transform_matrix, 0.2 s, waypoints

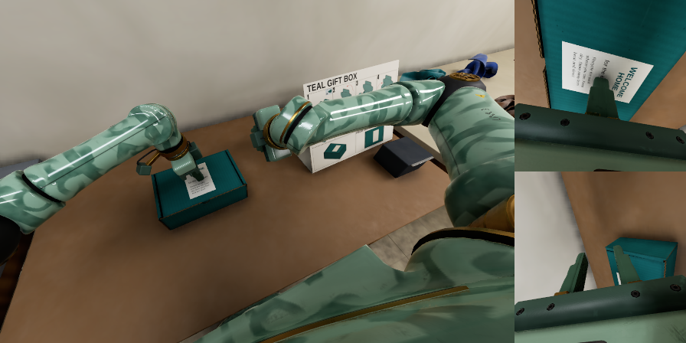R 490 -190 198, 71 1 -70, -70 0 -71, 40. L 523 -8 93, 0 -19 -98, 100 3 -1, 0. Base. Head -25 52. Camera 157 -32 528, 56 -26 -79, -42 -91 0
right matrix: 0.010 -0.700 0.714 0.490 -1.000 -0.004 0.010 -0.190 -0.004 -0.714 -0.700 0.198; gripper: 0.040
left matrix: -0.033 0.999 -0.002 0.523 0.980 0.033 -0.194 -0.008 -0.194 -0.008 -0.981 0.093; gripper: 0.000
base: 0.000 0.000 0.000
head: -0.435 0.908

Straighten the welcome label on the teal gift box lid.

right matrix: 0.002 -0.707 0.707 0.491 -1.000 -0.002 0.002 -0.195 0.000 -0.707 -0.707 0.197
left matrix: -0.033 0.999 -0.006 0.522 0.981 0.031 -0.192 -0.008 -0.192 -0.013 -0.981 0.088
head: -0.433 0.908
